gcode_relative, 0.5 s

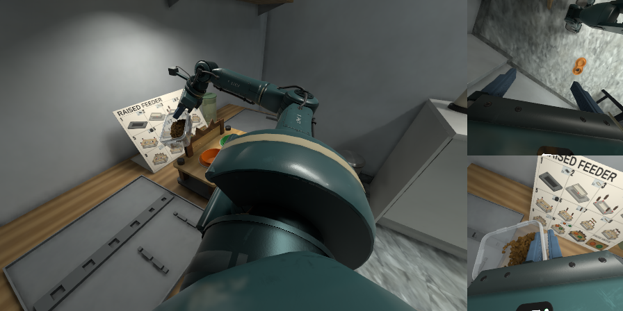R 448 -610 270, 67 4 -75, 30 -93 22, 12. L 242 410 275, 1 0 -100, -98 -18 -1, 110. Base. Head -73 37. Camera 55 -83 539, 24 -76 -60, -95 -30 0

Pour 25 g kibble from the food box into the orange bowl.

T1 G91 G1 X-77.5 Y-73.8 Z43.5 A-3.7 B3.8 C7.8 S0.4
